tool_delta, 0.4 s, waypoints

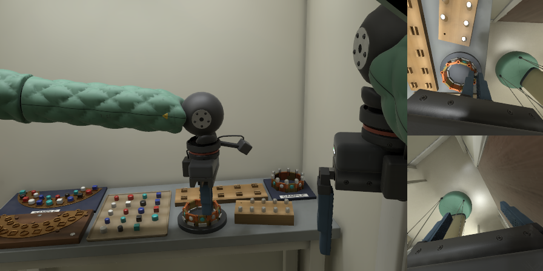R 180 238 331, 0 100 0, 97 0 -26, 110. L -13 380 700, 0 100 0, -15 0 -99, 8. Base. Camera 1256, -2 30 95, 100 6 0

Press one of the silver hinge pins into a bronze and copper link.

R500500500 L500500510500500500492 B500500500
